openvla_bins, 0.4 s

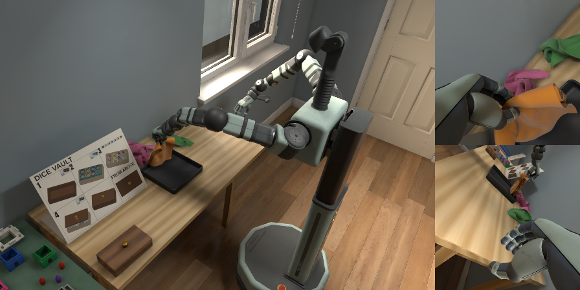R 135 -166 2009, -22 83 50, -79 14 -59, 31, tips 13 17 104, 18 61 105, 3 61 105, -10 61 102. L -271 -13 1681, -13 76 64, 81 45 -37, 1, tips 12 -33 103, 19 -47 104, 5 -46 104, -8 -36 47. Base. Camera 1194, 8 -78 -62

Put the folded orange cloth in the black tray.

128 128 128 128 128 128 98 128 128 128 128 128 128 128 128 128 128 128 128 146 145 123 132 125 133 0 128 128 128 128 128 128 128 128 128 128 128 128 128 128 128
